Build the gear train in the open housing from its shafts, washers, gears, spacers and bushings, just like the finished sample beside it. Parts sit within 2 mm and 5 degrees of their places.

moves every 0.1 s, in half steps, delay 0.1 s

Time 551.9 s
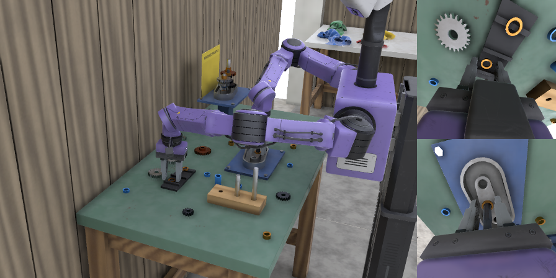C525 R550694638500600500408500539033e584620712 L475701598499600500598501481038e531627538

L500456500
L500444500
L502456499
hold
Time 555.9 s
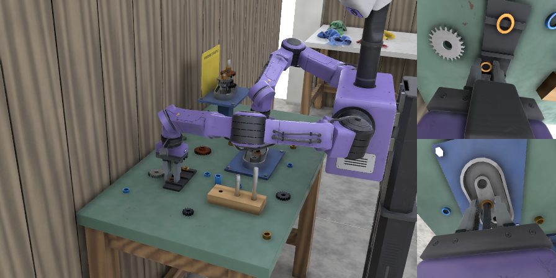C525 R549692638500600500408500539033e585619712 L475701599500600500592500461023e531628539

R502418499 L561436528e509462482
R503422500 L584448537
R507434512498504501500 L605466546499500498500
R513444526498506501540 L617480552
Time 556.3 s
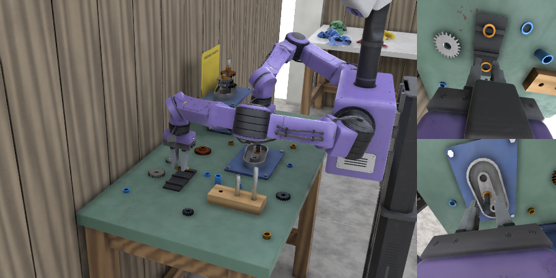C525 R549680638500600500408500539033e587613712 L483691602500600500592500461023e532622536

R516460551496512501500 L628492556e508472501
R515478575496514501500 L633498559
R513502598496518501500 L636502560
R510520613498520501500 L634502561
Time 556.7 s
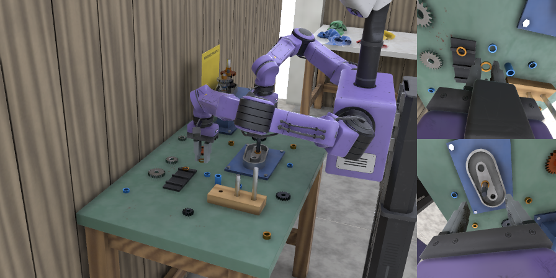C525 R551672645499600498410500544073e595611718 L503689611500600500592500461023e534616535

R510538623498524501500 L635504558e503474536
R511550628498524501500 L635504558e503478544
R511560628498526501500 L629502555e502482550
R513568624497526503500 L620502552
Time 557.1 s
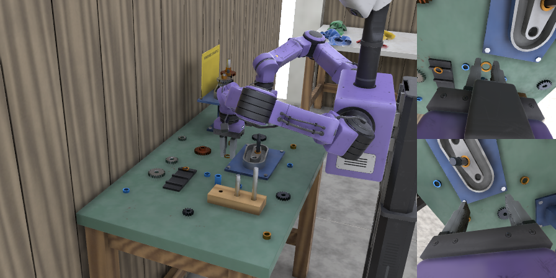C525 R553677664497600496416500554073e609616729 L525689621500600499592500461023e535612541

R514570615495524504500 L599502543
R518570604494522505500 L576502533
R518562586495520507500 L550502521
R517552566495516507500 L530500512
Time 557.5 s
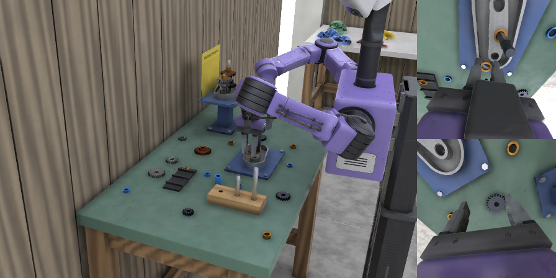C525 R555688683495600493424501566073e625625737 L542690628500600499592500461023e536608549

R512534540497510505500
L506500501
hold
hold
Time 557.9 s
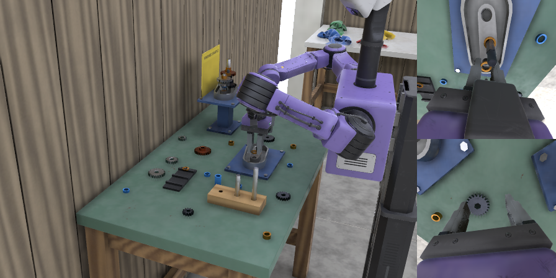C525 R557695692491599491429500571073e634630739 L546690630500600500592499461023e536607552

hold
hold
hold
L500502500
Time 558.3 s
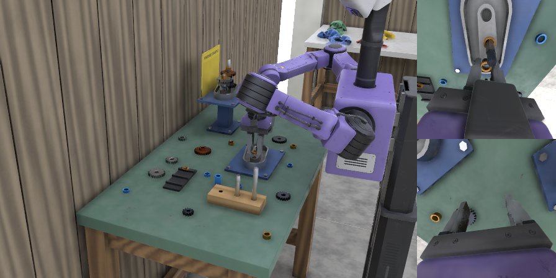C525 R557695692491599491429500571073e634630739 L546690630501600500592499461023e536607552

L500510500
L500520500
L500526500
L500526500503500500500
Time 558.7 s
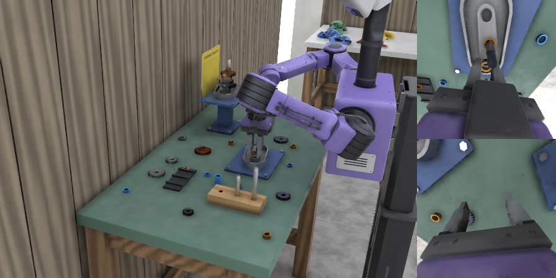C525 R557695692491599491429500571073e634630739 L546691630501600500592499461023e536608552

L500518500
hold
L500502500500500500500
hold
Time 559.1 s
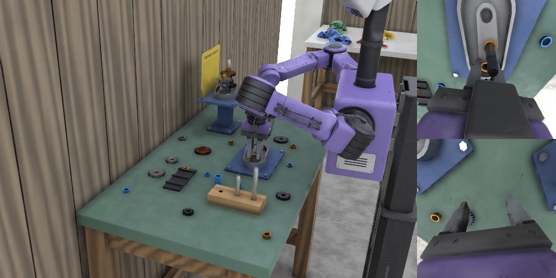C525 R557695692491599491429500571073e634630739 L546695630500600501592500461023e535609552

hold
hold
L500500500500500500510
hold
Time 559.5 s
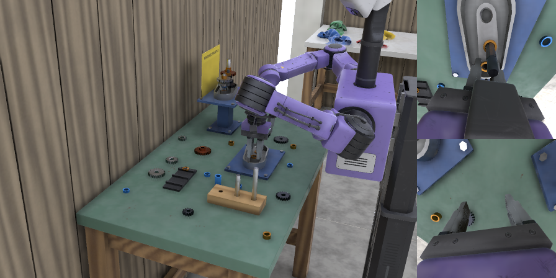C525 R557695692491599491429500571073e634630739 L546695630500600500592500461023e535609552

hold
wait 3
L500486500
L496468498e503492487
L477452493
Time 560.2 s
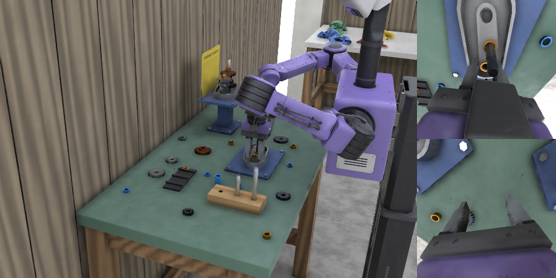C525 R557695692491599491429500571073e634630739 L546694630501600500592500461033e535609552

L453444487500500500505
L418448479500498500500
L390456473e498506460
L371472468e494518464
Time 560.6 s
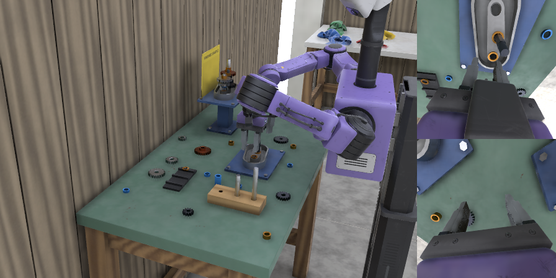C525 R557695692491599491429500571073e634630739 L540686629500600500592500461033e536607548

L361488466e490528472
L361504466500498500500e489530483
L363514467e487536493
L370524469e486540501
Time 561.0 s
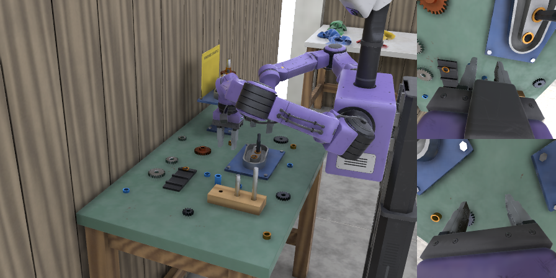C525 R557695692491599491429500571073e634630739 L518683623501600500592499462038e535611543

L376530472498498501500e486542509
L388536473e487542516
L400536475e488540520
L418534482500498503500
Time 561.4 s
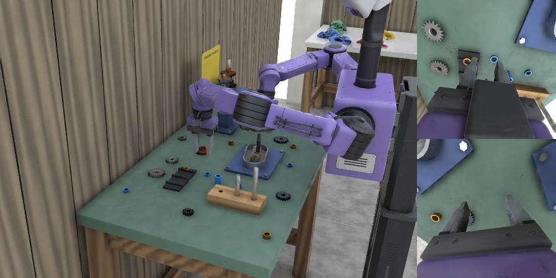C525 R557695692491599491429500571073e634630739 L498687618502600500593499463038e532617544

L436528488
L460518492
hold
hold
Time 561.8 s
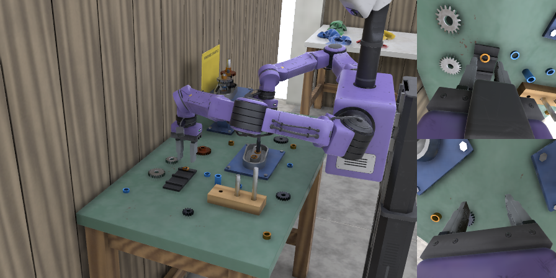C525 R557695692491599491429500571073e634630739 L486692616501600500593499464038e531622547

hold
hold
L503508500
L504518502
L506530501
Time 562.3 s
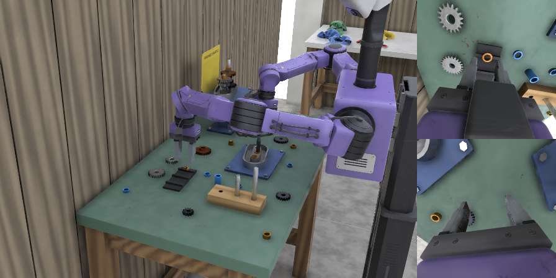C525 R557695692491599491429500571073e634630739 L485692615500600500593500464038e531622547

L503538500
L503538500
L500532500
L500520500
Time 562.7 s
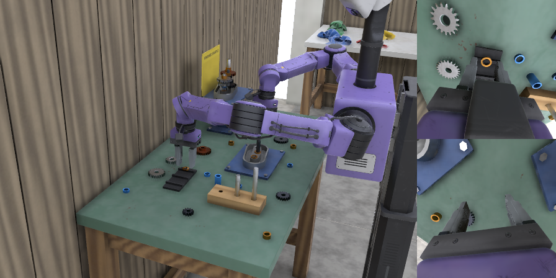C525 R557695692491599491429500571073e634630739 L486698616500600500593500464038e531624547

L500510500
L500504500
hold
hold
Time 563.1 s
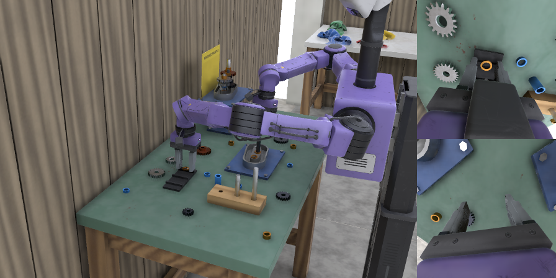C525 R557695692491599491429500571073e634630739 L486700616500600500593500464038e530626548

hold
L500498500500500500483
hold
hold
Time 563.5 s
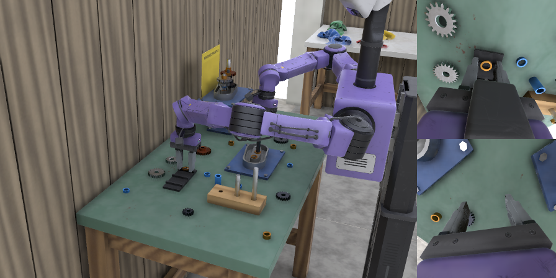C525 R557695692491599491429500571073e634630739 L486700616500600500593500464023e530626548

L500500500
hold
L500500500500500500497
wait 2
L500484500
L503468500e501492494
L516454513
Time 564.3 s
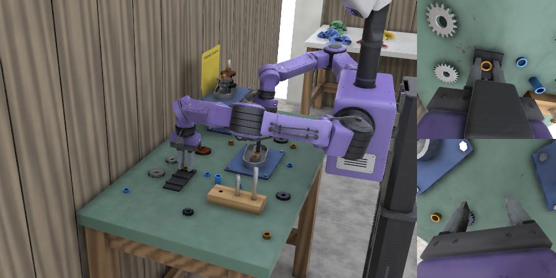C525 R557695692491599491429500571073e634630739 L486700616500600500593500464023e530625548

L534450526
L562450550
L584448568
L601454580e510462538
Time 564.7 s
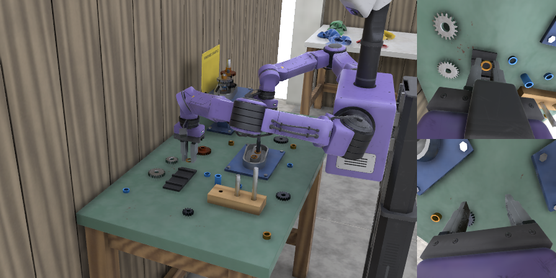C525 R557695692491599491429500571073e634630739 L490692619500600500593500464023e531622548

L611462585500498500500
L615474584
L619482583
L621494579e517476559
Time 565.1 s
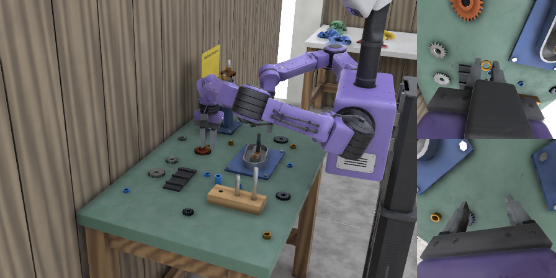C525 R557695692491599491429500571073e634630739 L507686633500600500593500464023e533615554

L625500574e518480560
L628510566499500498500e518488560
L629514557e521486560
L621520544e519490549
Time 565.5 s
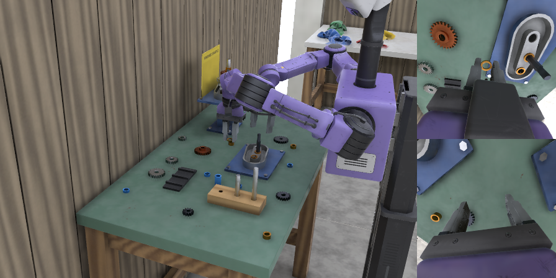C525 R557695692491599491429500571073e634630739 L527685645500600500594500465023e536611564

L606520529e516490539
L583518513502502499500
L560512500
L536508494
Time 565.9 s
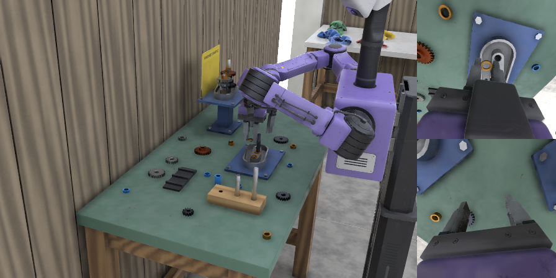C525 R557695692491599491429500571073e634630739 L545688651500600499594500465023e539609572

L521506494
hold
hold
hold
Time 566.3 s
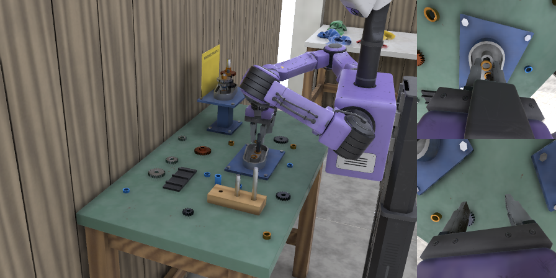C525 R557695692491599491429500571073e634630739 L550690651500600500593500464023e540608572

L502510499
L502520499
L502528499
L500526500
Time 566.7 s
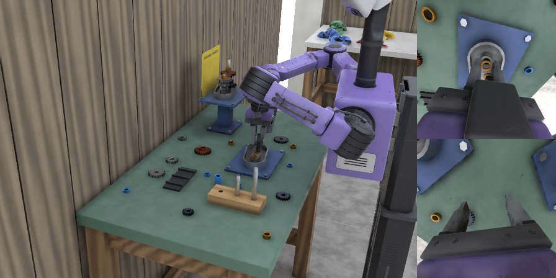C525 R557695692491599491429500571073e634630739 L551692651500600500593499464023e539609572

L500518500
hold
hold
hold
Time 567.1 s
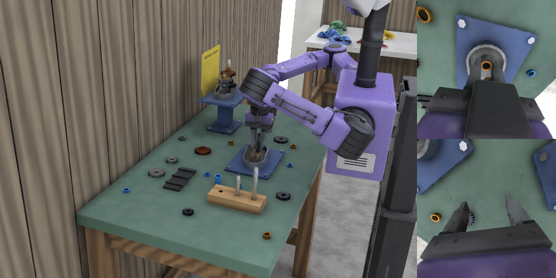C525 R557695692491599491429500571073e634630739 L550694651500600500593499464023e539610573

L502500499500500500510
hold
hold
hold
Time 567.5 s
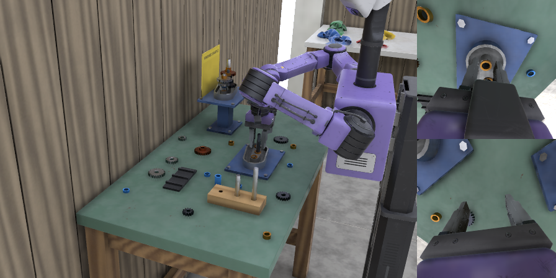C525 R557695692491599491429500571073e634630739 L551694650500600500593500464033e539610573

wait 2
R503500500505508496500 L500484500
R507500499508516491500 L500466500e502488490
R513500497511526486500 L508438501503504500500e505476483
R519500495515530483500e468492495 L519418498504508499496e507468477
R528500493516534479500 L523404487506514498500e508460462
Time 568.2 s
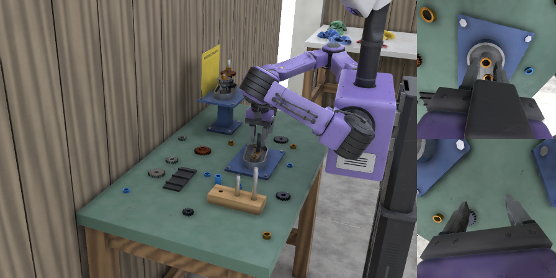C525 R558695692495600495435500576073e632629738 L551690651500600500593500464033e539608572

R535500489515536477500 L519402472506518498500e505462449
R544498487514538476500 L504412448505524496500
R547498485512540477500 L488424425503528497500
R550498482512538477500 L470446400503534497500
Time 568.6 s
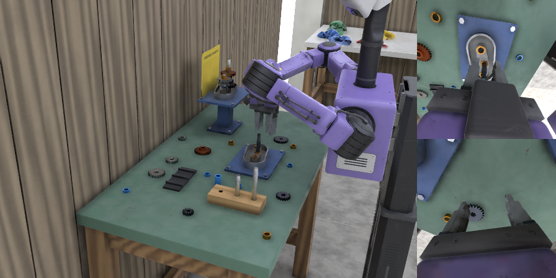C525 R563695691507600503451500587073e627627737 L554675647501600503589500455029e540602564

R552498481509536480500 L455466382502536499500e485514370
R552498481506530482500 L448486370500540497500e486534362
R547498482504526486500 L444500365500542497500e492548357
R532498489 L444508365500544497500e503554361
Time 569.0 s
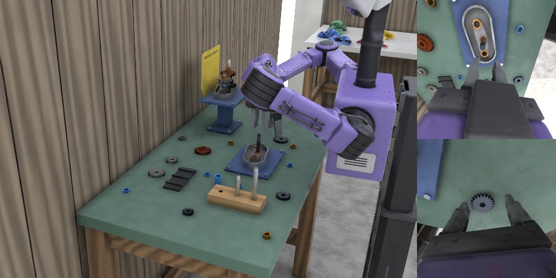C525 R572695688519598506470500595073e625627737 L548667630503600505579501439029e538603544

R516500495501508494500 L446512364502542496500e516556361
R506500498 L447514362502542496500e528558366
L449516361502540496500e540558372
R500500500500500500500 L452516361502538496500e551558379
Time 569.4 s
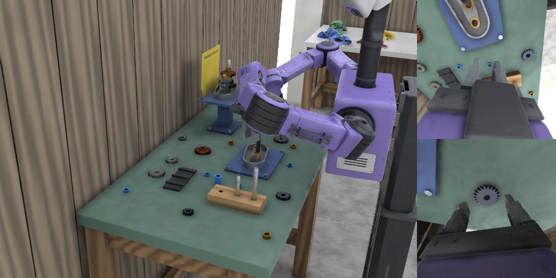C525 R576695686524597506477500597073e626627737 L539668608506600506562501422029e540612521

L455518362499534496500e558556388
L460520365499532496500e563556400
L465526371499530496500
L474532389500526497500
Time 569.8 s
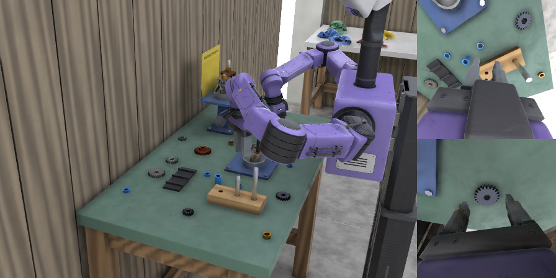C525 R576695686524597505477500597073e626627737 L532671586509599506545501411029e549621502

L482534411499520498500
L490526444499514498500
hold
hold
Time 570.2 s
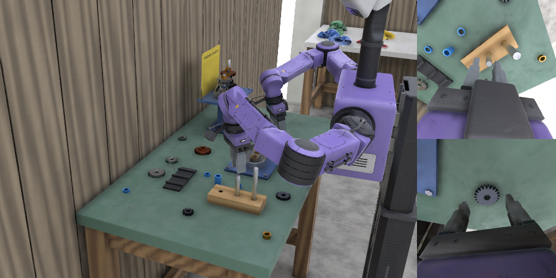C525 R576695686524597506477500597073e626627737 L528676570511599505533501406029e558628492

hold
hold
hold
R503508500
R504518502
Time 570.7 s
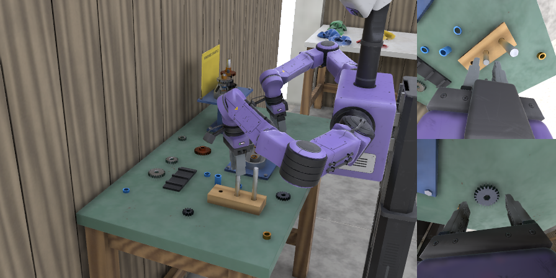C525 R576695686524597506477500597073e626627737 L528676569512599504532500405029e558628491

R507530502
R510538502
R511540501
R510534502
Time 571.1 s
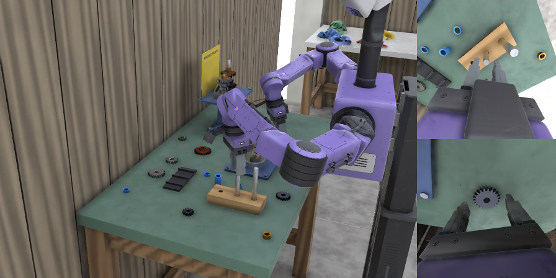C525 R577699687524597506477500597073e626628737 L528676569512599504532500405029e558628491

R507522502
hold
hold
hold
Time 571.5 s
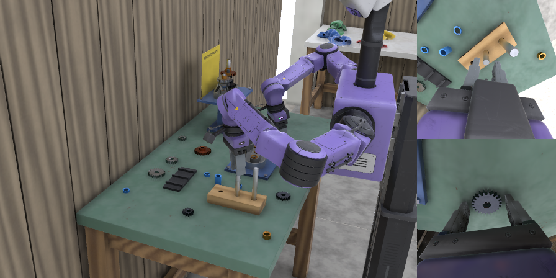C525 R578703687524597506477500597073e626630738 L528676569512599504532500405029e558628491

R500500500500500500482
hold
hold
hold
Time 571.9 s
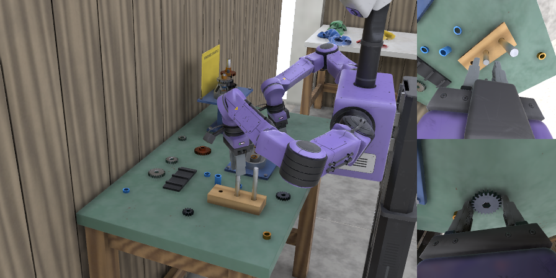C525 R578703687524597506477500597059e626630738 L528676569512599504532500405029e558628491

hold
R500500500500500500495
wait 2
R496484498
R490468498500498500500
R481448495502492499500
R474436493502484496500
R466424489502474493500
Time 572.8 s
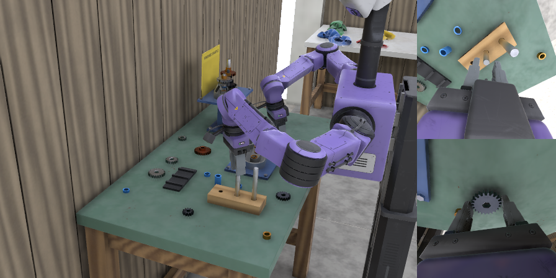C525 R577699687524597506476500597059e626628737 L528676569512599504532500405029e558628491

R463418483501466494500
R464414475502460496500
R466416468500456500500
R472420459500452500500
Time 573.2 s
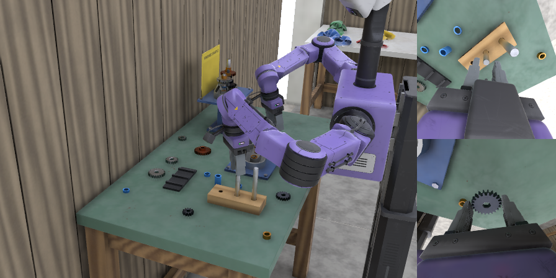C525 R571687684525596511460500592059e619621734 L528676569512599504532500405029e558628491

R474426452498450501500
R475436443498450501500
R475446435497450503500
R473458426497450503500e446470459
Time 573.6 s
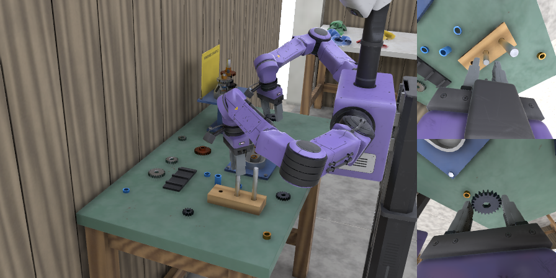C525 R566674677521596517436500577059e612612729 L528676569512599504532500405029e558628491

R471470420497450503500
R469482414497450503500
R466492411498450501500 L500500500
R462500409498452501500
